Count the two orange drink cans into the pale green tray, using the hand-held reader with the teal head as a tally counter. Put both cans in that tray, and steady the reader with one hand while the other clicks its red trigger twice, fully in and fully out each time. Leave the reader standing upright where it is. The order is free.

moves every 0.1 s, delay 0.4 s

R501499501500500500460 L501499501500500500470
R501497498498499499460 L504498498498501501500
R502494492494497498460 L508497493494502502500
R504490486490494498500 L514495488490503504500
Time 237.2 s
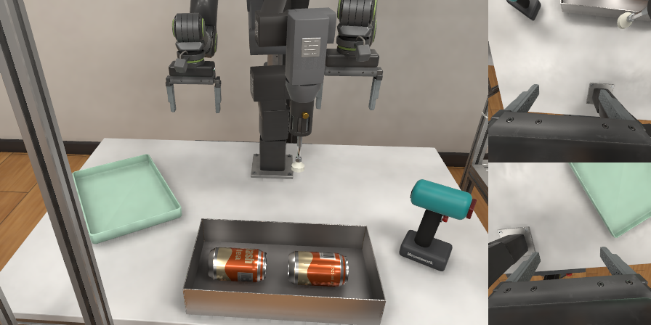C532 R465617504500600500400500509110e465589573 L556601470500600500400500509110e575572535

R506487482488493497500 L519493484487505505500
R506485479486492496460 L523492481485506506500
R506484478485491495460 L523491480484506506500
R507482477485491495460 L523489480484506506500
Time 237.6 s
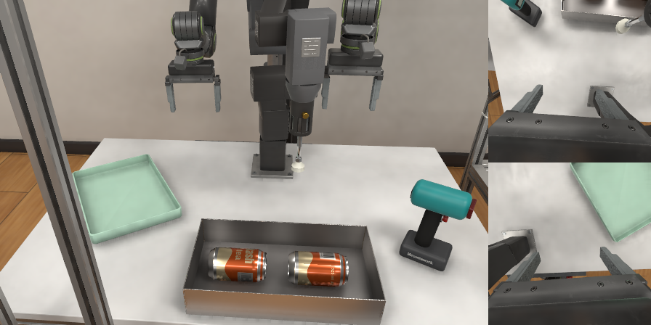C532 R466615500503600492400503504095e464589573 L559600466497600492401498512082e579574536

R507478477485490496460 L524487481484506506500
R507476478485490496463 L525486482484506507500
R508476479486490495500 L525485482484506507500
R509474479486490495500 L525484483484506506500
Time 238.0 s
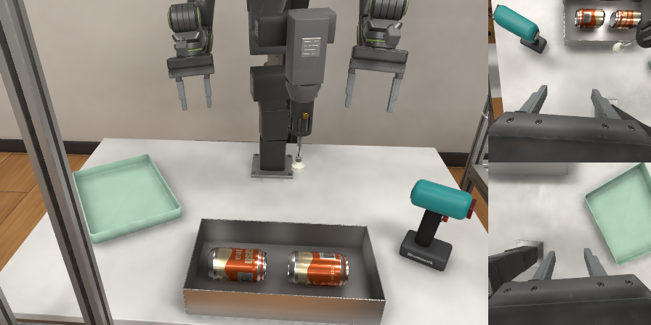C532 R468608490512595472401509489037e461588572 L569596457486594470403493522080e592576538

R509472478486490495500 L525483483484506506500
R508471478486489495500 L526483483484506506500
R509470479486489495500 L526482484485506506500
R509468479486489495500 L526481485485507506500
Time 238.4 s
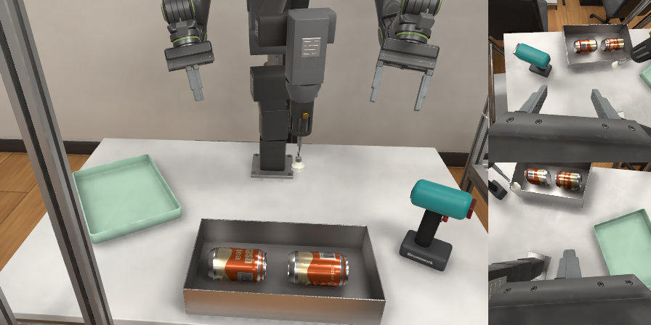C532 R472598480524586454405511472000e456586569 L580589448473582450406490533080e608576540

R509468480487489495500 L526481485484507506500
R509467480487489496500 L526480485484506507500
R509466480487489496500 L525481486485506506500
R509467481487489495500 L521483489487505505500
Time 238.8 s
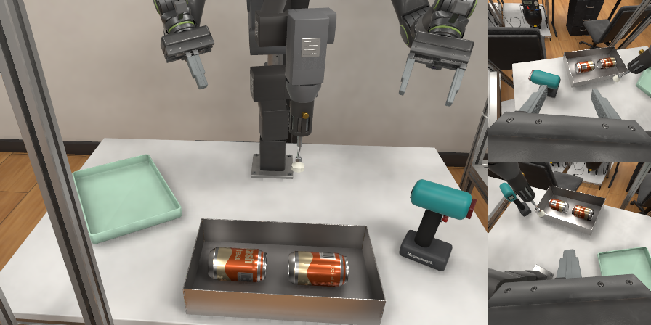C532 R476584470538573443412510454000e450582564 L591582440461566436411491545080e624572543

R509468482487489495500 L515487492490503504500
R507472485489491496500 L509492496494502502500
R504478490492494497500
R502487495495496498500 L499498502
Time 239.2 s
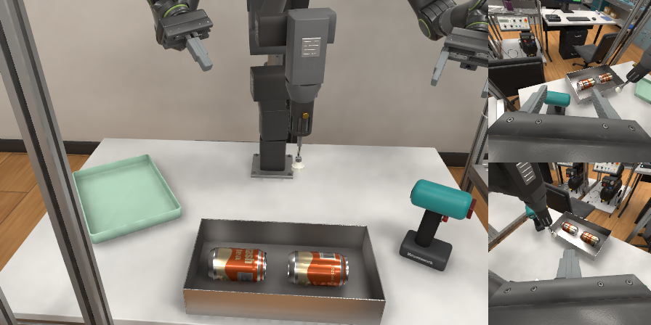C532 R480570460553558438422505438000e446576557 L602574434449547428417494555080e635567545

hold
hold
R500499502
hold
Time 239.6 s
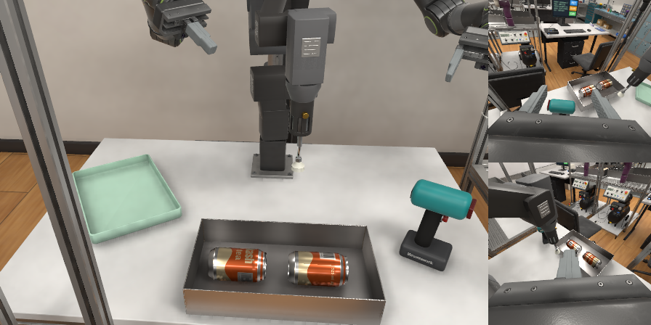C532 R483561454562547437429500430000e444572552 L605572432447542426418495557080e637566545

hold
R499499503 L498498503
hold
R499499502
hold
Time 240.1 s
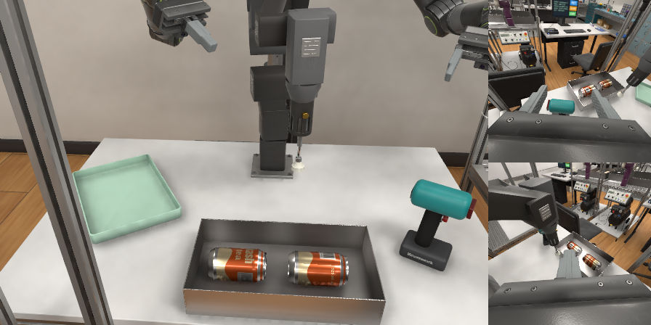C532 R483560455562547437429500429000e444572552 L605572432447542426418495557080e637566545

hold
L499500501
R500502502 L499502501
R500506502e501506498 L499505502e497506496
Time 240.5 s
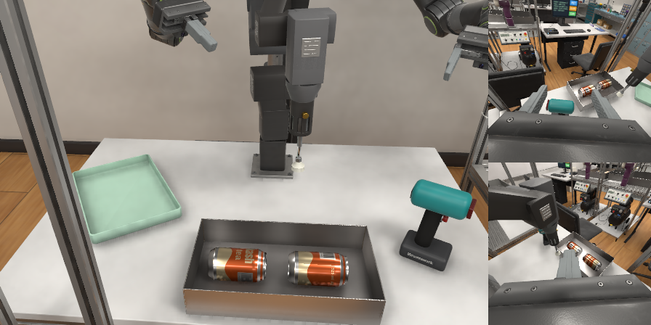C532 R483560455562547437429500429000e444572552 L604572433447542426418495557080e637566545

R499511502e501511497 L499510502e498512496
R499514501e500515497 L499514501e498516496
R499518501e501518497 L500518501e498518496
R499522501e502520499 L500522501e497521497
R500525501e503521500 L499525502e496521498
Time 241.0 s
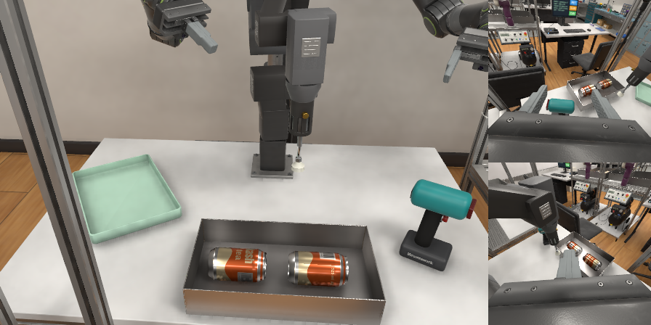C532 R483563455562547437429500429000e444575552 L604574433447542426418495557080e637569545

R500523502e502520499 L499522502e496520497
R499519502e501519498 L499519502e498519497
R499518501e501518497 L499517501e498519496
R500519501e501519497 L499518501e498519496
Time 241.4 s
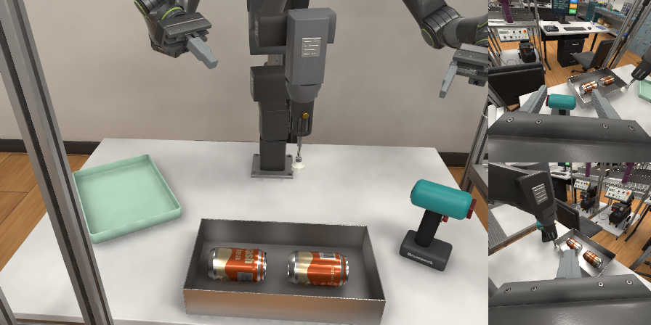C532 R483572455562547437429500429000e444584553 L604584432447542426418495557080e636578545

R500518501e501519497 L500518501e498519496
R499518501e501519498 L500519502e498519497
R499518502e501519498 L499518502e498519497
R499520502e501519498 L499519502e497519497
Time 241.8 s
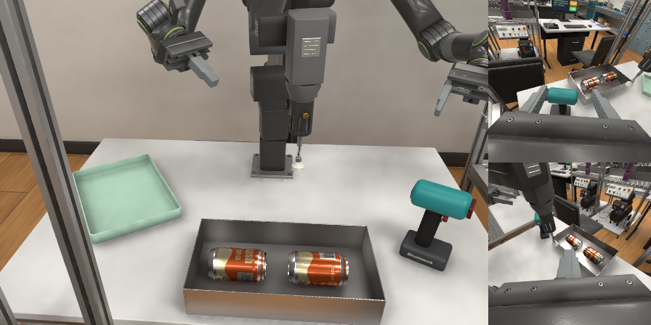C532 R483582455562547437429500429000e444593553 L604593433447542426418495557080e636587545

R499519501e501519498 L499518501e497519496
R500518501e501519497 L499518501e498519496
R500519501e501520498 L500519501e498520497
R500520502e501520498 L500520501e498520497
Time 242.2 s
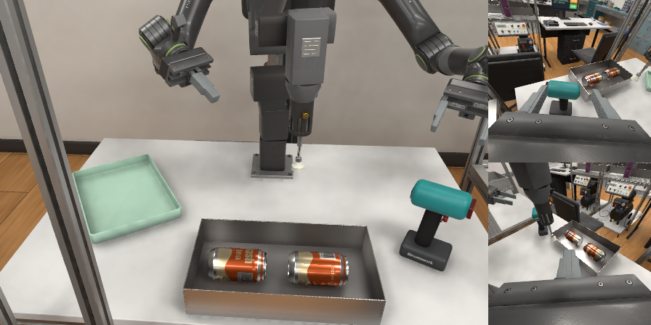C532 R483590455562547437429500429000e444602553 L604602433447542426418495557080e636596545

R500521502e501520499 L500520502e498520497
R499519501e501519498 L499518502e498519497
R499519501e501519498 L499518501e498519497
R499518501e501519498 L499518501e498519496
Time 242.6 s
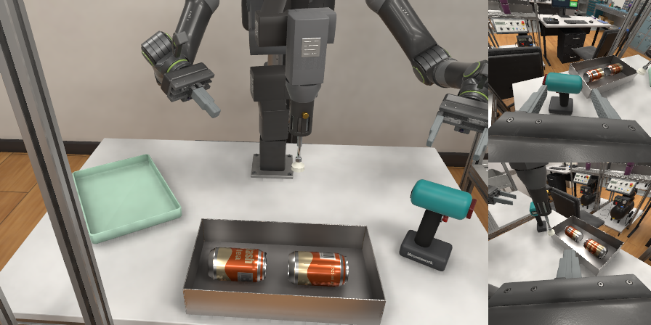C532 R483599455562547437429500429000e444611553 L604611433447542426418495557080e636605545

R500519501e501519498 L499518501e498519497
R500519501e501519498 L500519501e498519497
R499519502e501519498 L500519501e498519497
R499519502e501519498 L499519502e498520497
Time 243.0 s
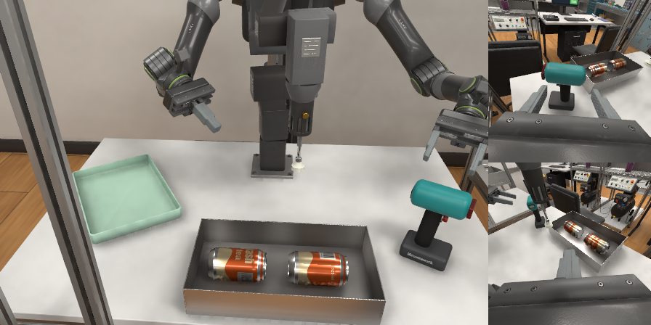C532 R483608455562547437429500429000e444620553 L604620433447542426418495557080e636614545

R499519501e501519498 L499519502e498520497
R500518501e501519498 L500518501e498519497
R500516501e501518497 L500515501e499518496
R500512501e500516496 L499511501e500516496
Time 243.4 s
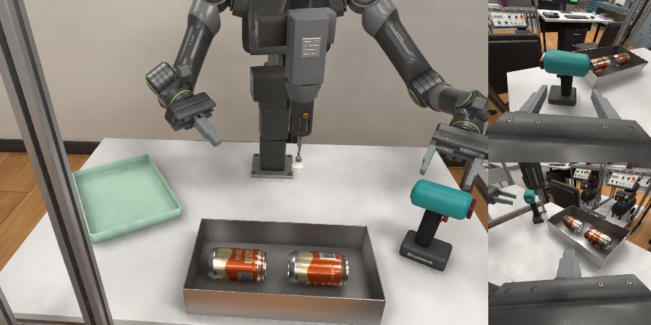C532 R483617455562547437429500429000e444629553 L604629433447542426418495557080e636623545

R499507501e500510497 L499507501e499511497
R499503501 L499503501
L500500502
hold
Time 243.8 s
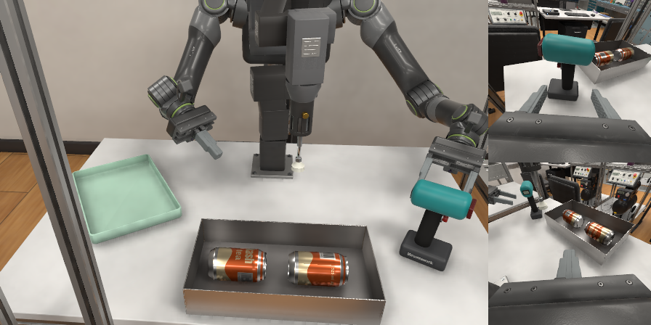C532 R483625455562547437429500429000e444637552 L604637433447542426418495557080e636631545

hold
hold
L494504494
L489508486
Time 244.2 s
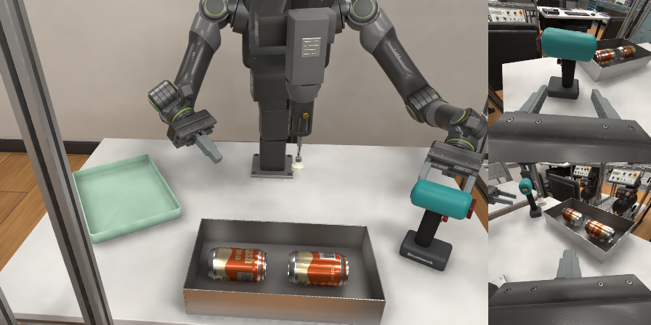C532 R483626455562547437429500429000e444638552 L604638433447542426418495557080e637632545

L485511479
L483514475
L483513476
R500499502 L485511480
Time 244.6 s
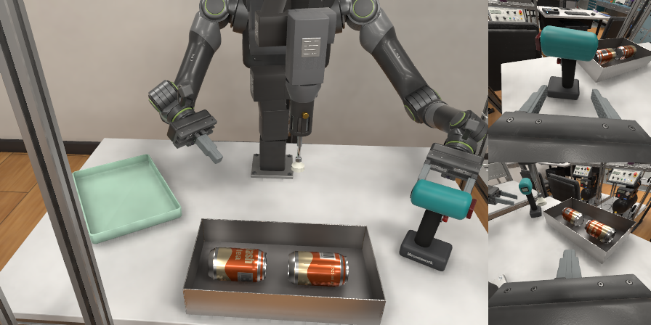C532 R483627455562547437429500429000e444638552 L602640430447542426418495557080e633632542

L486510482
L487509483
L488507486
L490506489
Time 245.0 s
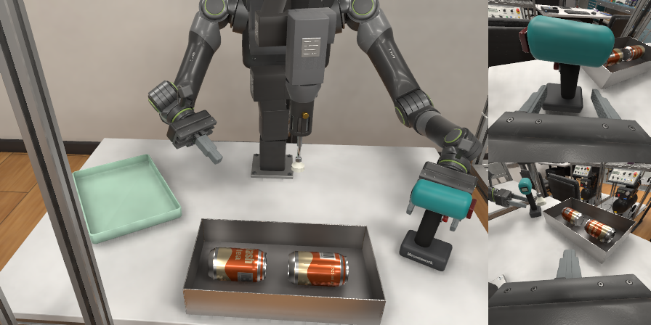C532 R483627455562547437429500429000e444638552 L595647419447542427418495557080e623630533

L494503494
hold
hold
L501499502500500501460
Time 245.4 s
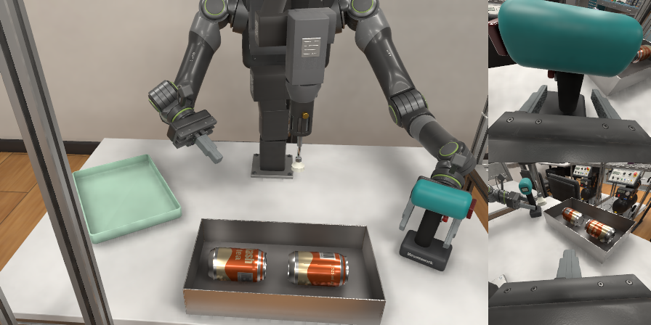C532 R483627455562547437429500429000e444638552 L590651412447542427418495557080e616626526

L500499502500500501460
L500498501500500500460
hold
hold
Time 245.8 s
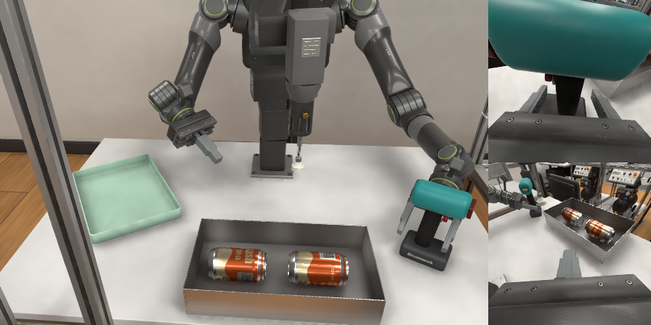C532 R483627455562547437429500429000e444638552 L589651411447542427418495557080e615626525

L499499502500500500460
L499499502500500500460
L500499502500500500460
hold
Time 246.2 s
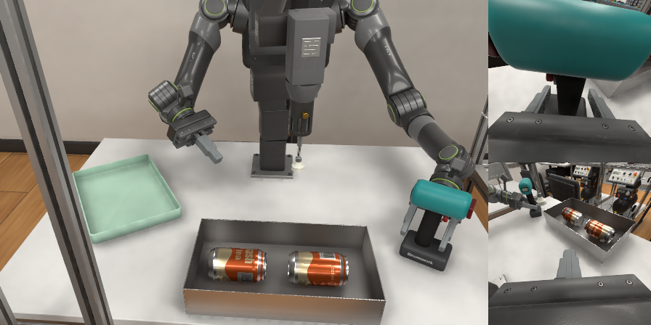C532 R483627455562547437429500429000e444638552 L589651411447542427418494557053e615626525

hold
hold
hold
hold
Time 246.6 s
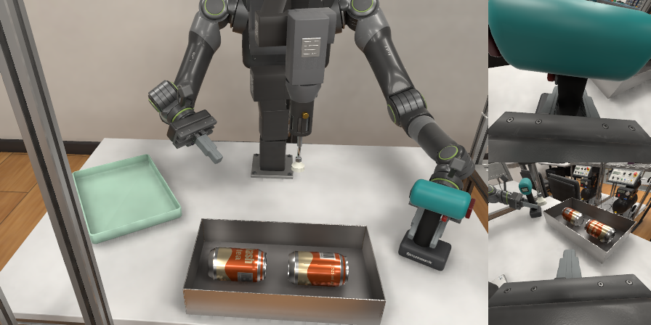C532 R483627455562547437429500429000e444638552 L589651411446542427418494557034e615626525

hold
L501498502
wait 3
L496491505
L491486510500502500500
L482485518499507500500
R501499501 L473488527499512500500
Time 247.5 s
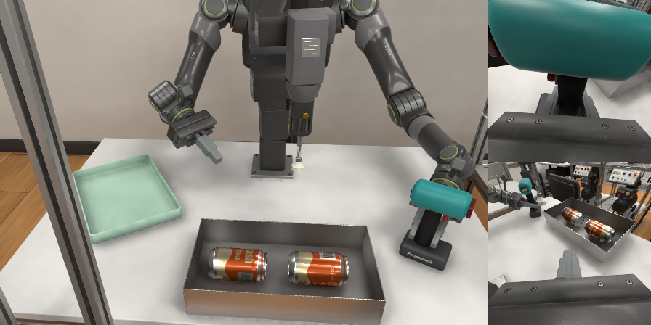C532 R483627455562547437429500429000e444638552 L590651411447542427418494557034e616626525

R512501499499496498500 L465490533499515500500
R525503497498492496500 L462492537500517500500
R538504494497488495500 L460494538500518500500
R547505492496485493500 L460496538500518500500
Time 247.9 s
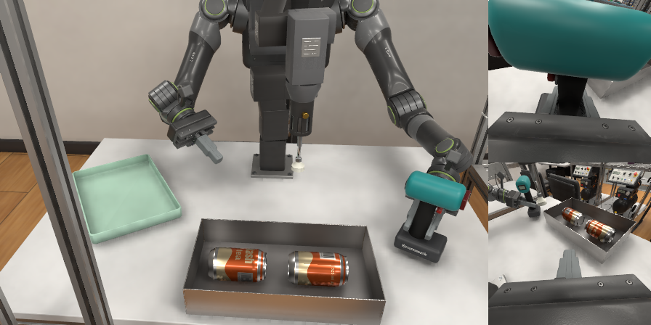C532 R483627455562547437429500429000e444639552 L584647417442542430422495562034e616630529

R551506492496484492500 L461499538500518500500
R552506493496484493500 L461501539500519501500
R551506493496484493500 L462504539500518501500
R550506493496484493500 L464506537500517500500
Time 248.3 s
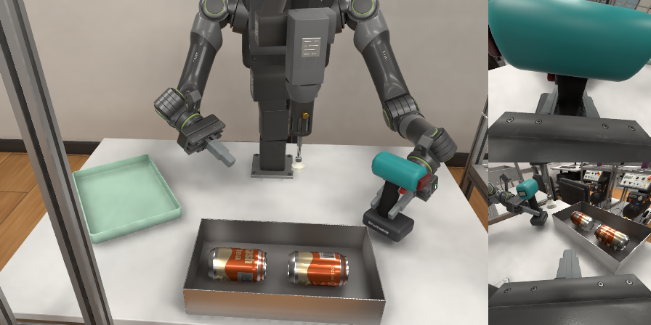C532 R496628452574541446440501420000e454638547 L568644432427542447440495580034e614636534

R549506493496484493500 L470506530500514500500
R546506494497485493500 L479506522500510501500
R537504496498489495500 L487507514
R525502497498492497500 L492508508501502500500
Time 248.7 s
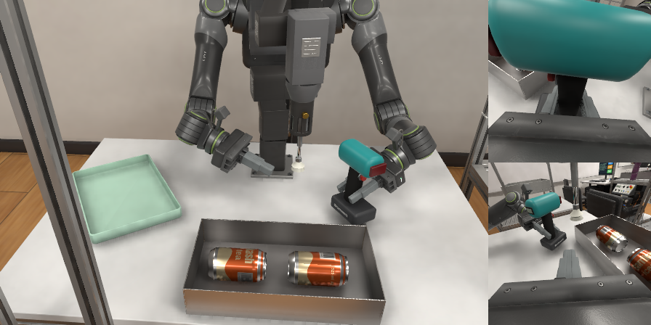C532 R519632448589528464462502407000e468633538 L551646449415542468463495593034e607640537

R512501500499496498500 L496504504
hold
L499499502
L499498502499500500500
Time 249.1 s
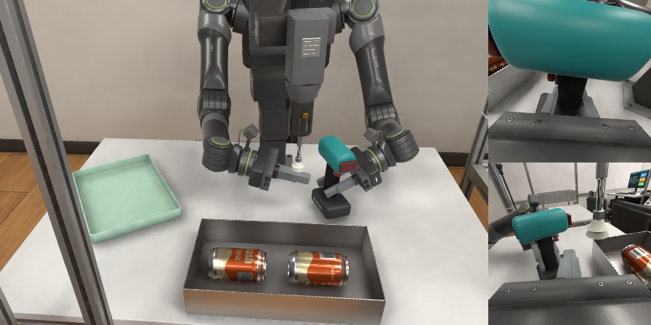C532 R538634445597518482482501402000e478620527 L544650456412542478474495596034e603643540

L500498501
hold
hold
R499498503 L499499501
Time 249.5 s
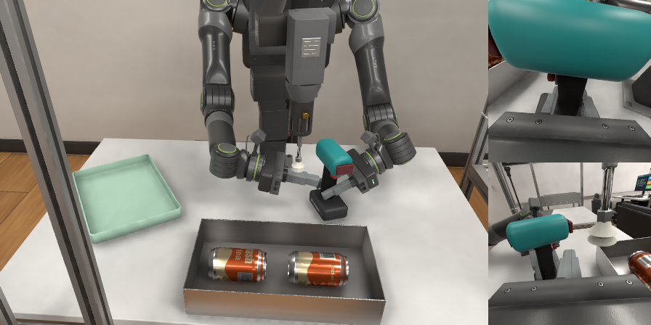C532 R539635445597517484484500401000e478619527 L543651457412542479474494597034e602643540

hold
R499498503
L499498501
hold
hold
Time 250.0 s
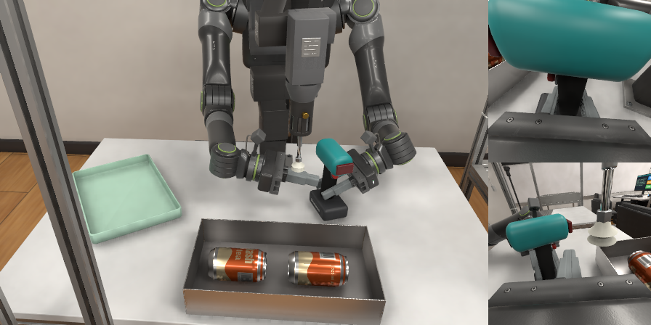C532 R539635445597517484484500401000e478620527 L543651457412542479474495597034e602643540

R509500502
R519502502
R526503502499499500500
R527504501
R524502501
R518502503
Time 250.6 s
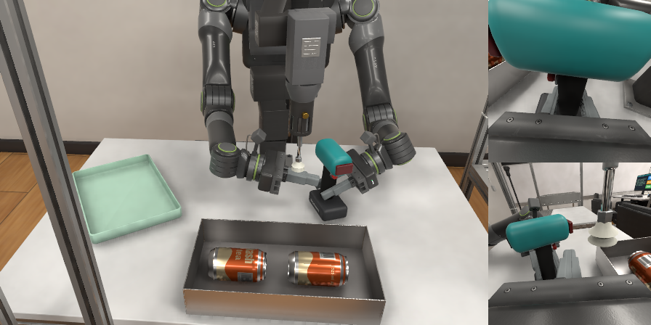C532 R542635444597517484484500401000e481619526 L543651457412542479474495597034e602643540

R508500508
R499498514
R495498516
R496498515500499500500
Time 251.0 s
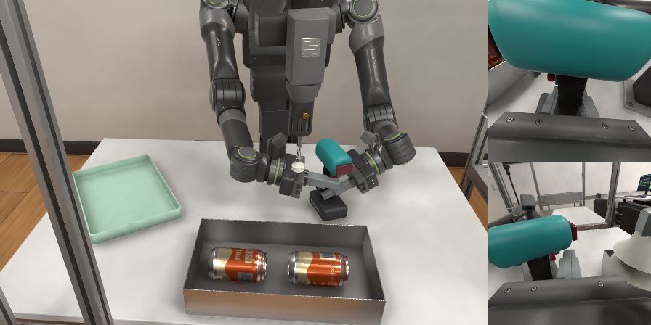C532 R553637444597517485485500401000e487612523 L543651457412542479474495597034e602643540

hold
R499499504
R501500496
R503500489
